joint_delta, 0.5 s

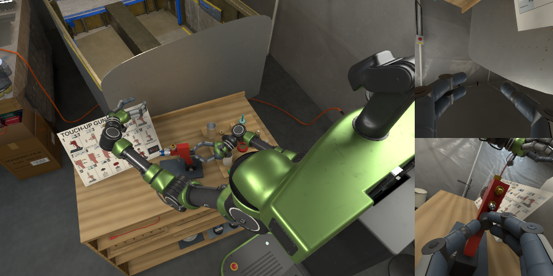R joints -16 13 73 72 -85 -26, 559 134 1023, 41 91 0, 80 -36 48, 11, tips 0 -13 144, 12 14 146, -12 15 147. L joints 23 38 70 67 -53 -154, 792 284 1248, 42 -90 -11, 91 42 -4, 51, tips 0 34 145, 12 -33 146, -12 -34 146. Torso joints 736. Base. Camera -84 457 2066, 52 -32 -79, -53 -85 -1

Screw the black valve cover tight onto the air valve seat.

R506517444600461585489t500507497i500494498m500491497 L500500500500500500499t500500500i500500500m500500500 B500500500
